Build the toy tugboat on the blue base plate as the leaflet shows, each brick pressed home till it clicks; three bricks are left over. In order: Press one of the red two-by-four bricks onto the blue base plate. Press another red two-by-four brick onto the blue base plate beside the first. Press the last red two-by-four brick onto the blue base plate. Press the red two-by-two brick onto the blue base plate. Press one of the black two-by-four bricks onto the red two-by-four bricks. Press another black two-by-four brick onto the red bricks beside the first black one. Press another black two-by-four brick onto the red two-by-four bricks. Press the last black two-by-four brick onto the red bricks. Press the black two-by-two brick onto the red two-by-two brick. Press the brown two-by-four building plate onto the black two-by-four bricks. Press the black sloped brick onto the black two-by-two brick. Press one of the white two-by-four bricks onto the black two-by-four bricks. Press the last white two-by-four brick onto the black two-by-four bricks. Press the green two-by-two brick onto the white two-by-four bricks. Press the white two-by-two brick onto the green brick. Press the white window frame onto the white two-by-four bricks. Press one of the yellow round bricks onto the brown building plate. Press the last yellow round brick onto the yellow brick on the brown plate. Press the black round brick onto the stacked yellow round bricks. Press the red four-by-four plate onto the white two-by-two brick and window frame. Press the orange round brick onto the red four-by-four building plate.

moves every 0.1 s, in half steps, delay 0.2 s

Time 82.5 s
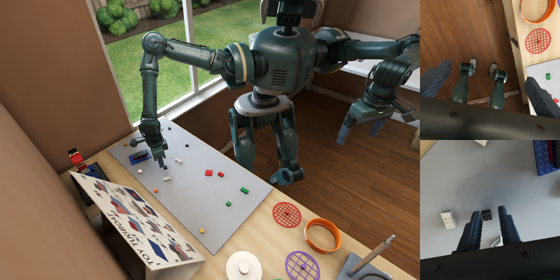C543 R439693416500600500464500593026e444582465 L608626378501600499404500472110e662580430

hold
hold
R498514501
R498524501
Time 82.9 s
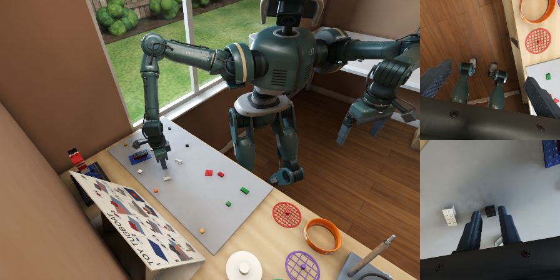C543 R440694415501600500464500593026e444582465 L608626378501600499404500472110e662580430

R498524501
R500514500
hold
R500502500
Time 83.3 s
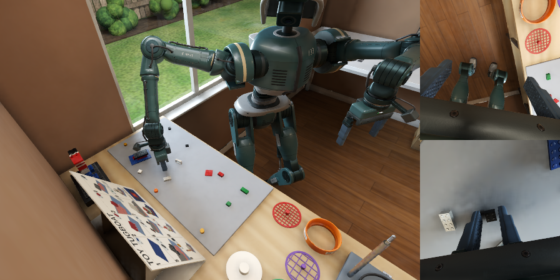C543 R440697415501600500464500593026e443584463 L608626378501600499404500472110e662580430

hold
R500500500501500502474
hold
hold
hold
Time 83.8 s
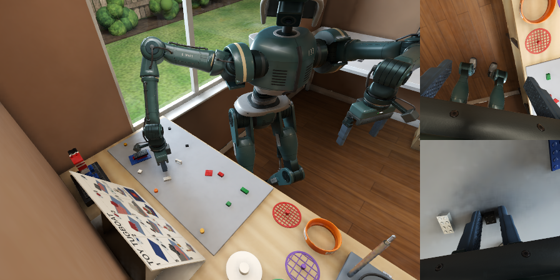C543 R440698415500600500464500593022e443584462 L608626378501600499404500472110e662580430

hold
hold
R500490500
R500472500
R489462504499500498500
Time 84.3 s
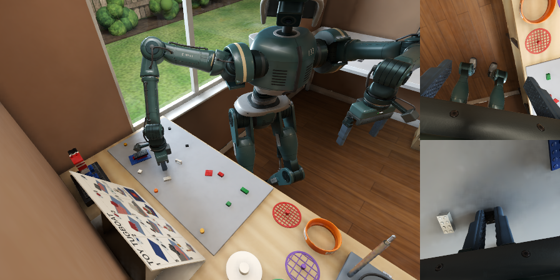C543 R440698415500600500464500593015e443584462 L608626378501600499404500472110e662580430

R466466511497498497500
R441474519497494497500
R422480526498492494500
R411484531498492494500
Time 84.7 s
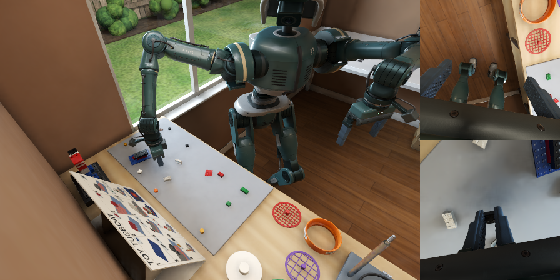C543 R435691417501600499463501593015e445581467 L608626378500600499404500472110e662580430

R408490533498492494500
R408496533498492494500
R407504531498490494500
R418510527497492497500
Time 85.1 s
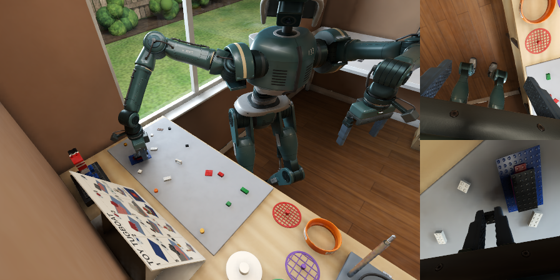C543 R416688423506600498458505591015e444584473 L608626378500600499404500472110e662580430

R436516523497494497500
R459514516499496498500
R481508506
hold
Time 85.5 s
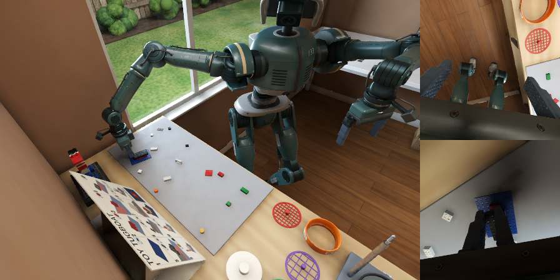C543 R401690429510599496454508588015e442592472 L608626378500600499404500472110e662580430

hold
hold
hold
R502512499
R502520499500498500500
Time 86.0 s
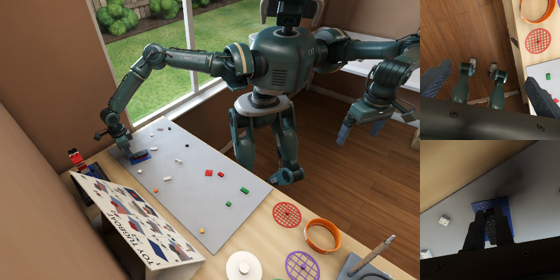C543 R399691429509599496453508588015e442594471 L608626378501600499404500472110e662580430

R501520497
R500512500
R503506503
R506502504
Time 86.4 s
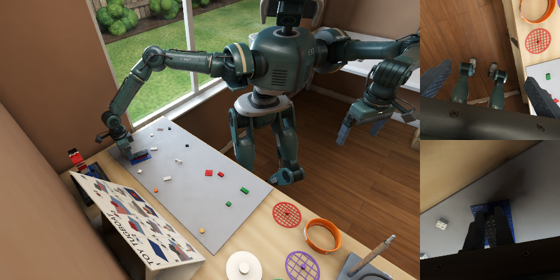C543 R400694429510599496453508588015e442595470 L608626378501600499404500472110e662580430

R506502500
hold
R503502497504500505500
R503502497503500509500
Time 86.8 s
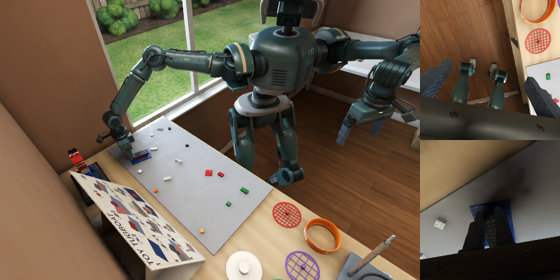C543 R401695429509600496453508588015e442595470 L608626378501600499404500472110e662580430

R501502497504500511500
R499504498502500512500
R500508500501500508500
R500514500499500504500
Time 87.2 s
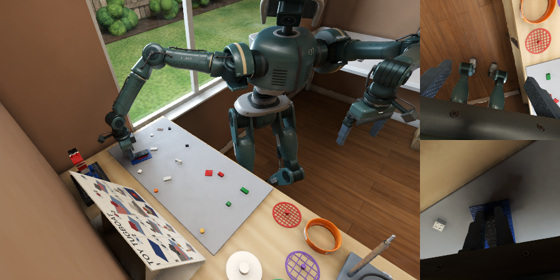C543 R401695429502600499452502588015e442593470 L608626378500600499404500472110e662580430

R502520499
R502526499
hold
hold
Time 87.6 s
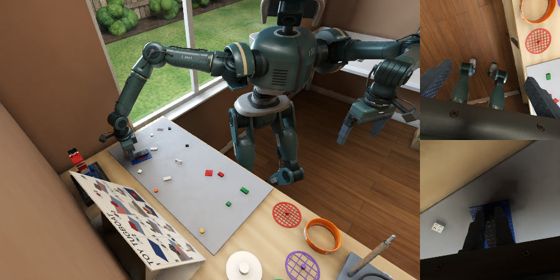C543 R401695429499600499453500588015e442592470 L609626378500600499404500472110e662580430

hold
R502514499
R500504500500500500510
R500500500500500500506
hold
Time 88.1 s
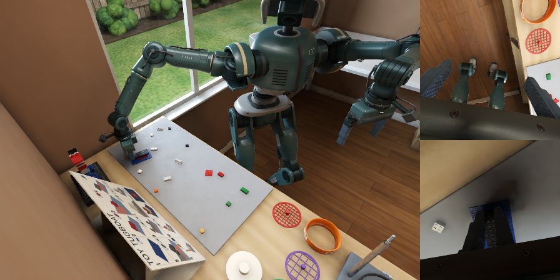C543 R401695429499600499452500588015e442592470 L609627378500600499404500472110e662580430

hold
R500498500
R500486500
R501474504501498497500
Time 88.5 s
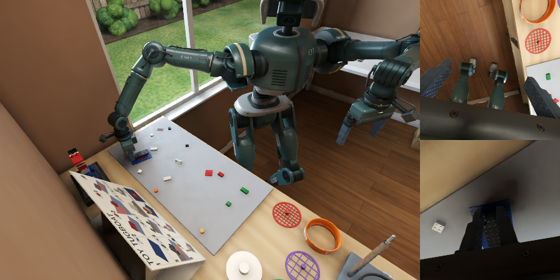C543 R401695429499600499452500588021e442591470 L608626378500600499404500472110e662580430

R511472526501488497500
R521478552499476498521
R533484575500466500500
R541488592500460500500
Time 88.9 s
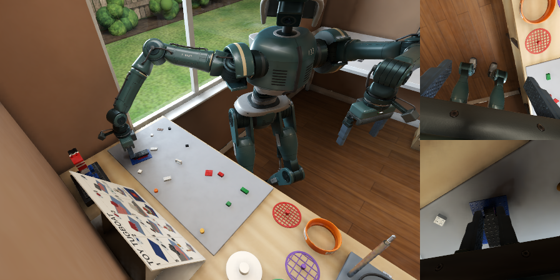C543 R402691431500600500449500586021e443589473 L608626378501600499404500472110e662580430

R543494599500456500500
R543500598499456498500
R543506599501456497500
R545510597502456499500e536476553
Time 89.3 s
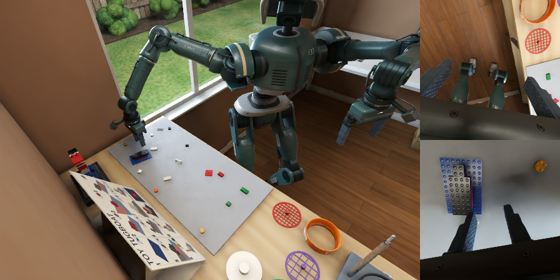C543 R411688452500600499424500565042e451581493 L608626378501600499404500472110e662580430

R544514595500456500500e531468530
R541516594502458499500e525470517
R533518580502464499500e516480510
R525518557500474500500e507488502
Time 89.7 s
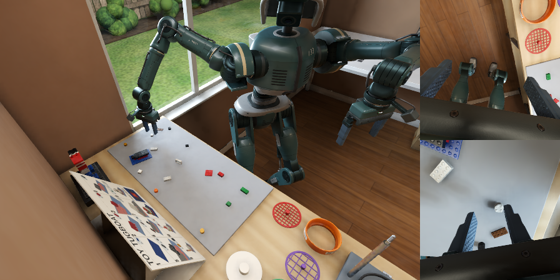C543 R419690470500600499409500541042e456577500 L608626378501600499404500472110e662580430

R513512532500486500500e501494497
hold
R500500500
hold
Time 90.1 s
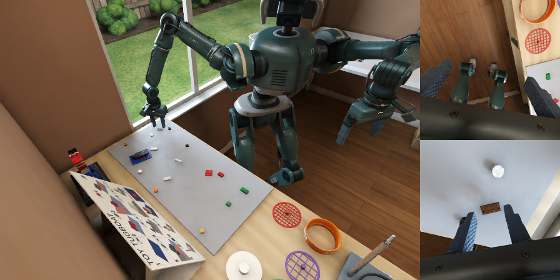C543 R425694483500600500403500523042e459574502 L608626378500600499404500472110e662580430

hold
R499518498e487510487
R497534499e475520475
R497532499e479518480
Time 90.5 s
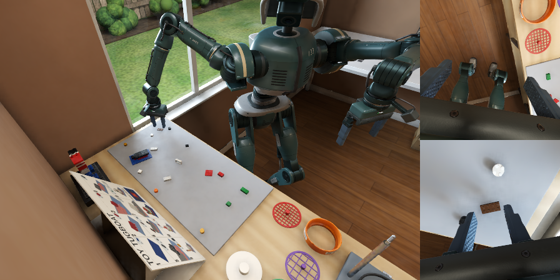C543 R425694483500600500403500523042e459574502 L608626378500600499404500472110e662580430

R500518500500498500500
hold
R501502502500500500460
R501502502502500499460
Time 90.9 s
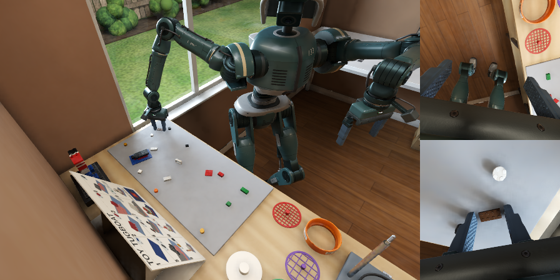C543 R424699483500600500402500522042e455577498 L608626378500600499404500472110e662580430

hold
hold
R500500500
R500482500
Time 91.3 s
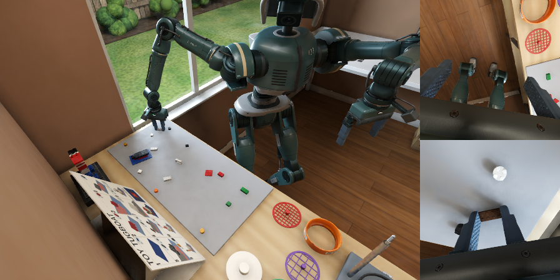C543 R424699483500600500402500522031e455577498 L608627378500600499404500472110e662580430

R499464496500502500500e513468496
R496460476497516499500e505466477
R491470448495530497500e494474462
R486476420495542497500e486482450
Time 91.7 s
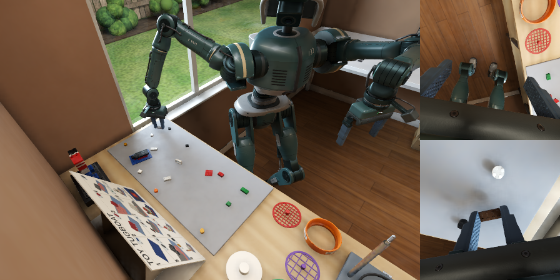C543 R424694482500600500403500524031e456574498 L608626378501600499404500472110e662580430

R483480404495550497500e485488448
R483484398493554498500
R481490399492554501500
R479498397492554501500
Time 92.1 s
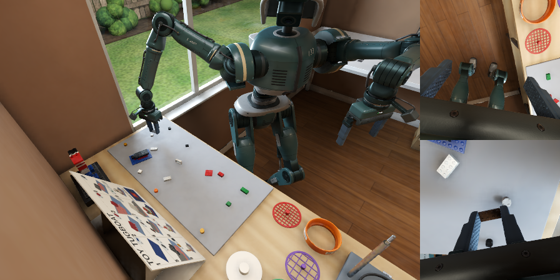C543 R421689465502600496415503553031e454569488 L608627378501600499404500472110e662580430

R481506399494554500500e481512441
R485512416494546502500e482520459
R489516441494534502500
R492510469496518501500
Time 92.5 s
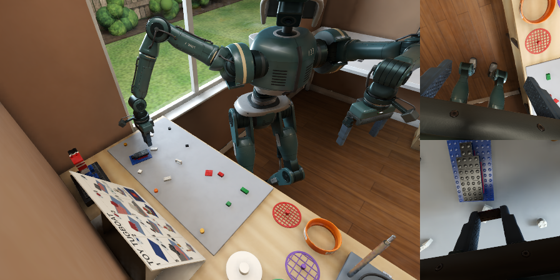C543 R417689442499600491445507583031e449571473 L608626378501600499404500472110e662580430

hold
hold
hold
R500500500
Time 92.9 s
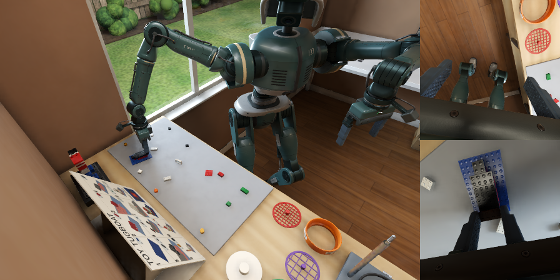C543 R416691438497599490452508588031e448573470 L608626378501600499404500472110e662580430

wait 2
R497506499
R497512499
R497512499499500503500
R498508501
R497504499
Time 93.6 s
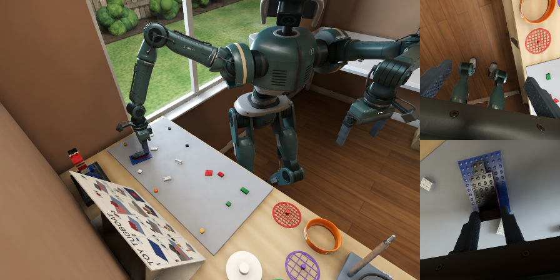C543 R416692438497599490452508587031e448574470 L608626378500600499404500472110e662580430

R495504497
R496504495
R498504494502500499500
R500504494506500498500
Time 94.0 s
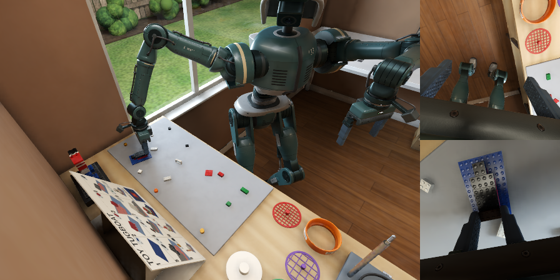C543 R415693437496599489452508587031e447574469 L608626378500600499404500472110e662580430

R500504494509500497500
R501504497511498496500
R502506499509500497510
R502504499506500498506
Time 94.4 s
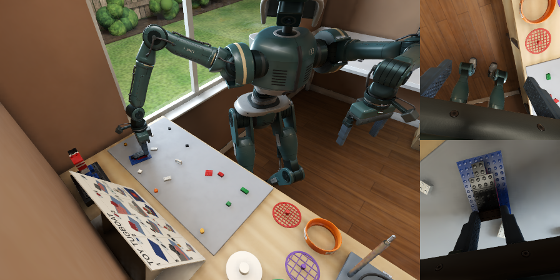C543 R415693437498600494452504588031e447575466 L608626378500600499404500472110e662580430

R500504500
hold
R500498500502500499500
R500490500503500495500
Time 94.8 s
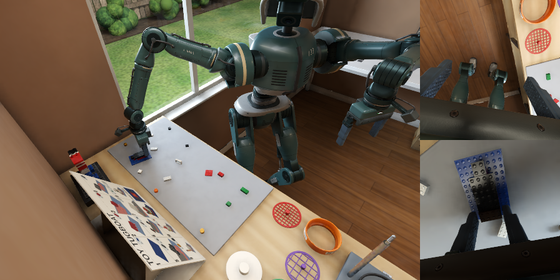C543 R415694437499600498452501588037e447575463 L608626378501600499404500472110e662580430

R500482500504500492500
R500484500504500492500
R500492500
hold
